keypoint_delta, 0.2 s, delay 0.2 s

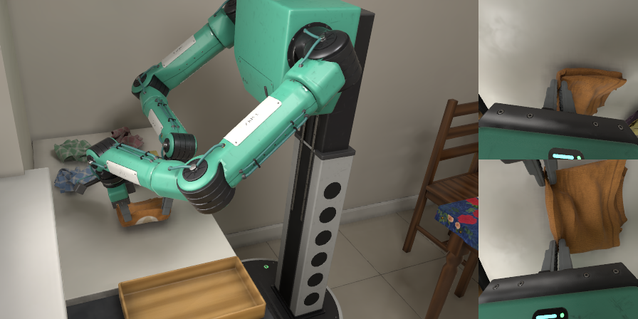R -163 795 1103, -20 98 -7, -34 0 94, 4. L -267 797 1066, 21 98 7, -33 1 94, 6. Base. Camera 1633, 3 49 87, 100 -7 0

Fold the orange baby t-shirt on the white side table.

R493456520501500503503500495 L495457521502500494499500503 B500500500
